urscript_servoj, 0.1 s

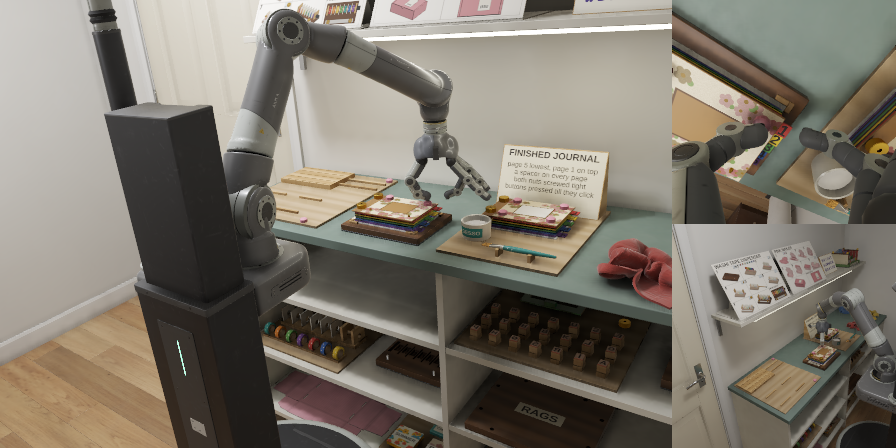R joints -11 29 -40 100 2 70 5, 566 -186 896, -1 0 -100, 48 -88 -1, 32, tips 0 -29 161, 30 124 157, 0 26 160, -30 122 159. Torso joints 632. Base. Camera -722 -909 1435, 71 60 -37, 61 -79 -11
servoj([-0.1921, 0.4978, -0.7003, 1.7455, 0.0294, 1.2205, 0.0937])
rq_move(201)
set_thumb([0.000, -0.029, 0.161])
set_index([0.030, 0.124, 0.157])
set_middle([0.000, 0.026, 0.160])
set_ring([-0.030, 0.122, 0.159])
set_torso([0.632])
set_base([0.000, 0.000, 0.0000])

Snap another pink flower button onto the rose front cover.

servoj([-0.2194, 0.4720, -0.7172, 1.7430, -0.0043, 1.2423, 0.1213])
rq_move(197)
set_thumb([0.000, -0.030, 0.160])
set_middle([0.000, 0.027, 0.160])
set_ring([-0.030, 0.126, 0.155])
set_base([0.000, 0.000, 0.0001])
